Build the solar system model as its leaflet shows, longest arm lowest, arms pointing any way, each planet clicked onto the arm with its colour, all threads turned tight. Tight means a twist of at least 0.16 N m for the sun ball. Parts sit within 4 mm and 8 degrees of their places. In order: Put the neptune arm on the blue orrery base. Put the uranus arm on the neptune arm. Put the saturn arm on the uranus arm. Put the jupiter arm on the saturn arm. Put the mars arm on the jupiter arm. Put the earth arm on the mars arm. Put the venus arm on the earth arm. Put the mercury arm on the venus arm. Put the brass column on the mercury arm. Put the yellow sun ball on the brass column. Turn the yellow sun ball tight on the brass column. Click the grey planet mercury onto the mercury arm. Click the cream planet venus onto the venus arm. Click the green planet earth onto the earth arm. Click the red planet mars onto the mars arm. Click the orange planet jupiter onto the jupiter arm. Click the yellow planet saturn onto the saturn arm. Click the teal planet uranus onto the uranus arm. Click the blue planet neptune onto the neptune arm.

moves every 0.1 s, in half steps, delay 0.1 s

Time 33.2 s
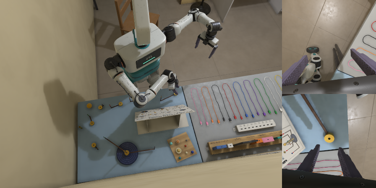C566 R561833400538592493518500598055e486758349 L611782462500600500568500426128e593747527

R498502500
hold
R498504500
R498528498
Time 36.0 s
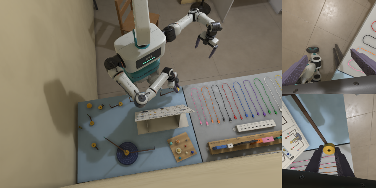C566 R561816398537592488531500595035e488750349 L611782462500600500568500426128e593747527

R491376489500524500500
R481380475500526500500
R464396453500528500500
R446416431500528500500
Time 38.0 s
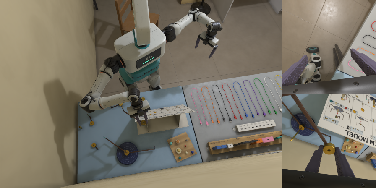C566 R486767308514592464594499535035e407732336 L611782462500600500568500426128e593747527

R421480404498522502500e464496518
R421480404498524500500e472494515
R419484403498524500500e478498511
R421498406498526502500
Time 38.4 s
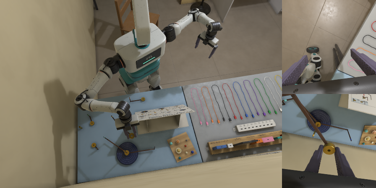C566 R468763286507592463598499518035e400731339 L611782462500600500568500426128e593747527

R433536419498528502500
R451576439498530500500
R472604466498528500500
R489616489498524502500
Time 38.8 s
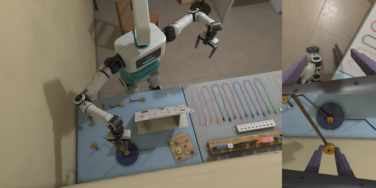C566 R456777273499592462600500496035e398736340 L611782462500600500568500426128e593747527

R498602500498518502500
R502576502500512500500
R502538502500508498500
R500512500
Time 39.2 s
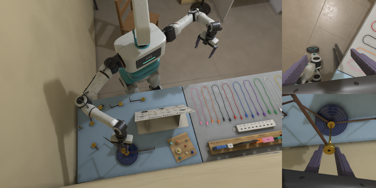C566 R456794273494592462599500485035e398741340 L611782462500600500568500426128e593747527

R500500500
hold
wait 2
R500506502
R500514502
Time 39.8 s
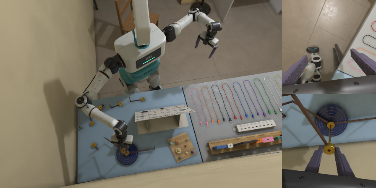C566 R456795273494592461599500485035e397741340 L611782462500600500568500426128e593747527

R500516502
R500512502
R500508500
hold
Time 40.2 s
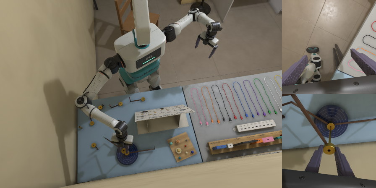C566 R456798273494592461599500485035e397742341 L611782462500600500568500426128e593747527

hold
hold
R500524502
R500552500
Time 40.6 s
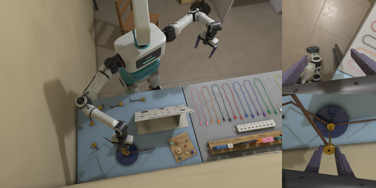C566 R456800273494592462599500485035e397742341 L611782462500600500568500426128e593747527

R500570500
R502576500
R500580500
R500578500
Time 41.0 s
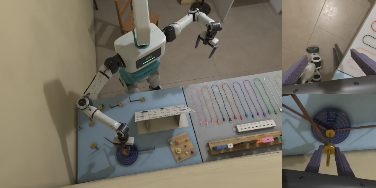C566 R456817273494592462599500485035e398747341 L611782462500600500568500426128e593747527

R500570500
R500558500
R500542500
R500530502500500500517
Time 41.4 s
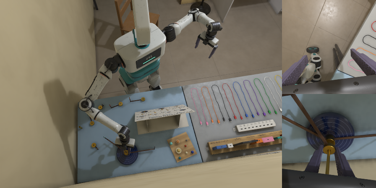C566 R456830273494592462599500485035e399751340 L611782462500600500568500426128e593747527

R500514500
hold
hold
hold
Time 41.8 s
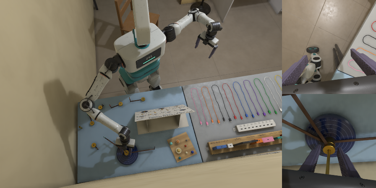C566 R456832273494592462599500485052e400752340 L611782462500600500568500426128e593747527

hold
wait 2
R502468512500496500500
R503434525502492500503
R503404521506482501500
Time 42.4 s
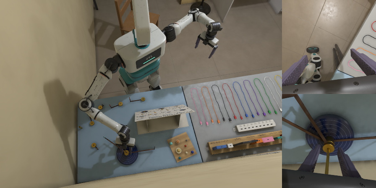C566 R456825276495592462599500488052e397750341 L611782462500600500568500426128e593747527

R504388513510470499500e479456507
R503380506514464500500e487460504
R503376506514464502500e498466498 L500500500
R506378515514462504500
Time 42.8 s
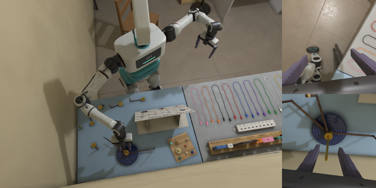C566 R457799278504595470599500513055e394741342 L611782462500600500568500426128e593747527

R509384527514458504500
R517402557516454504500
R526424586517450506500
R529456606515454508500
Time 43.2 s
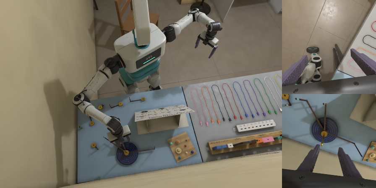C566 R461777290510598483588500547055e396736341 L611782462500600500568500426128e593747527

R532484619513458510500
R531502623511462509500
R533508623511464509500
R533508625511464509500
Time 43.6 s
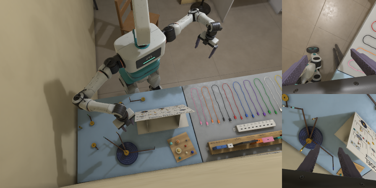C566 R468775316506600493570501571055e396735341 L611782462500600500568500426128e593747527

R533508625511464509500
R533508623509464509500e539488481
R533508623509464511500e549480476
R533508623509464511500e562474473
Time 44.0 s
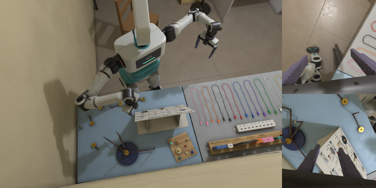C566 R475776343499600499547501588055e404732337 L611782462500600500568500426128e593747527

R531508623509464511500e574466475
R531510623507464511500e587454479
R531514621506462513500e607460479
R528534614506458515500e629480484
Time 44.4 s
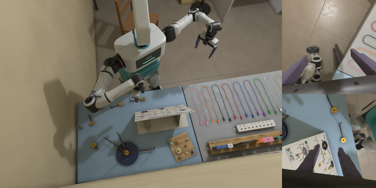C566 R482778370490599501520501598055e425723332 L611782462500600500568500426128e593747527

R526558602504456515500
R519586575502456514500
R510608550502456514500
R503620525501458512500
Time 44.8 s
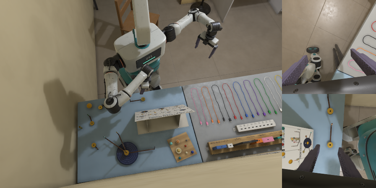C566 R485796386477597496485501599055e453729331 L611782462500600500568500426128e593747527

R501624506499462510500
R500624500499464510500
R498620498497466508500
R498600498497470506500e532548516
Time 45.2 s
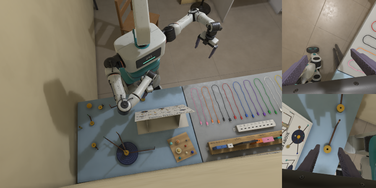C566 R485823386471595487458500591055e464746334 L611782462500600500568500426128e593747527

R500574500498478504500e526536515
R500538500498488502500e513520508
R500510500
hold
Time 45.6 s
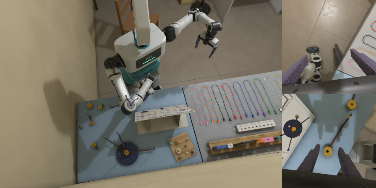C566 R485833386470594482448500585055e468751336 L611782462500600500568500426128e593747527

R500500500
R500506500
R502528500
R502552498
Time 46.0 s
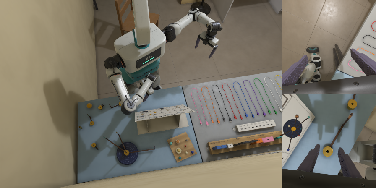C566 R485836386471594482448500586055e467752336 L611782462500600500568500426128e593747527

R500552498
R500538500
R500518500
hold
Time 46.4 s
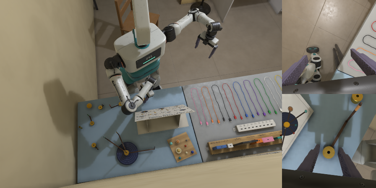C566 R485844386470594482448500585055e468757337 L611782462500600500568500426128e593747527

R500500500
R500500500500500500460
R500500502500500500460
R500500502500500500460
R500500500
hold
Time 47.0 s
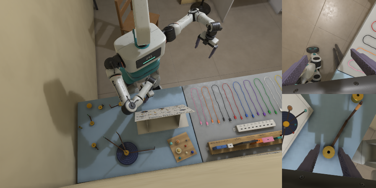C566 R485844386471594482448500585051e468757338 L611782462500600500568500426128e593747527

R500500500500500500460
hold
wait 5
R500468500
R500432500500502500500
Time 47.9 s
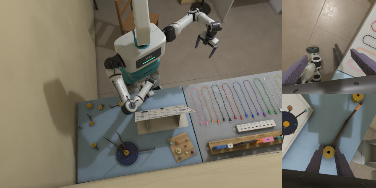C566 R485844386470594482448500585033e467756337 L611782462500600500568500426128e593747527

R500404500500504500500
R500388500500506500500
R500382500500506500500e495426491
R498382500500506502500e498398498
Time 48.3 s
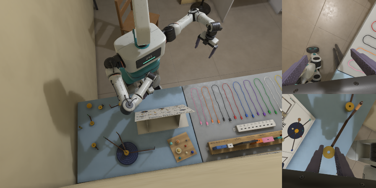C566 R485821386471594483451500587033e466742334 L611782462500600500568500426128e593747527

R498382500500506502500e494396503
R498382498500508502500e479398505
R496384487500508502500e463400507
R493388473500508502500e442404509
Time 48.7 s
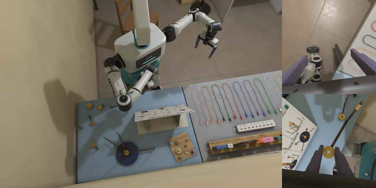C566 R485795385470594484455501589033e461719335 L611782462500600500568500426128e593747527

R487404446500508502500e414416507
R480424421500508502500e394432509
R472450402500508502500e390454510
R471472392500506500500e398472513
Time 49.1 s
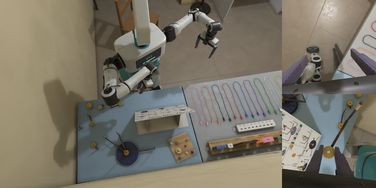C566 R481776372469594487461500592033e438704337 L611782462500600500568500426128e593747527

R472484386498506500500e412490511
R470490383498506502500e426498511
R468492383498506502500e440494515
R470492383496506500500e452500510
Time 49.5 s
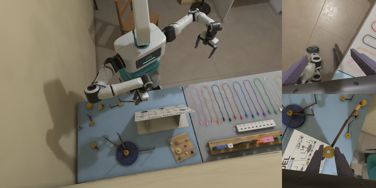C566 R474772347468594490465498594033e421703340 L611782462500600500568500426128e593747527

R470490383496506500500e465512504
R468492383498506502500e476518499
R468492383498506502500
R470492383496506501500
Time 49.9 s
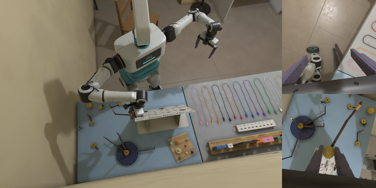C566 R467770322468594492470498595033e415706340 L611782462500600500568500426128e593747527

R470492383496506501500
R468492381498504502500
R468492381498504502500
R470498383496506501500
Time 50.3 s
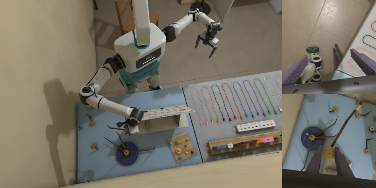C566 R460768296468594493475498597033e418709338 L611782462500600500568500426128e593747527

R473522394496506501500e542512485
R477552408496506501500
R485584440496508501500
R495604473496506501500
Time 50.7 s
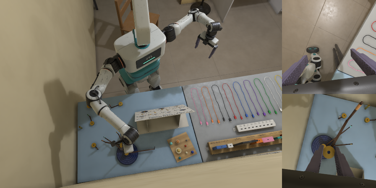C566 R454776276467594495480499598033e426715334 L611782462500600500568500426128e593747527

R499594492496504501500
R500570498
R502536500500502500500
hold
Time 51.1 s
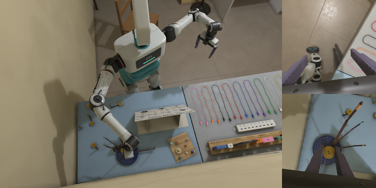C566 R454794274466594494483500599033e426721332 L611782462500600500568500426128e593747527

hold
hold
R500508500
R500516502
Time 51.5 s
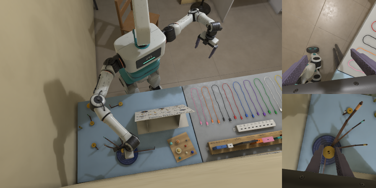C566 R454795274466594494484500599033e426721332 L611782462500600500568500426128e593747527

R500518502
R500514500
R500508500
hold
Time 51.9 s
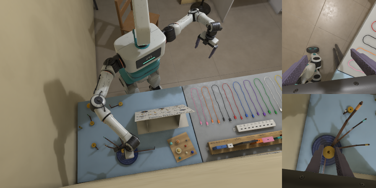C566 R454798274466594494484500599033e426723332 L611782462500600500568500426128e593747527

R500500500
hold
R500504500
R500530500
R500560500
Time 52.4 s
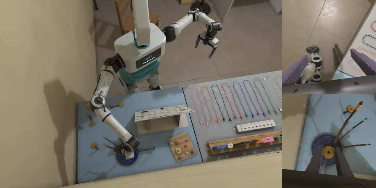C566 R454801274466594494484500599033e426724331 L611782462500600500568500426128e593747527

R502582500
R502588500
R502586500
R502576500
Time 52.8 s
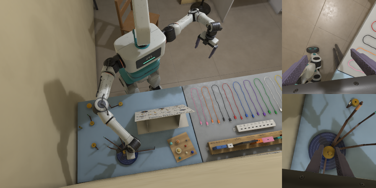C566 R454820274466594495484500599033e429733330 L611782462500600500568500426128e593747527

R502556500
R502536500500500498519
R502516502
hold
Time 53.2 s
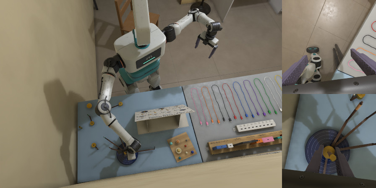C566 R454829274466594495484500599033e430737329 L611782462500600500568500426128e593747527

hold
hold
hold
R498500500
hold
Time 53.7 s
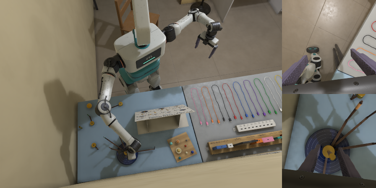C566 R454829274467594495484500599052e430737329 L611782462500600500568500426128e593747527

hold
hold
R524480503500498498500
R545456508500496496503
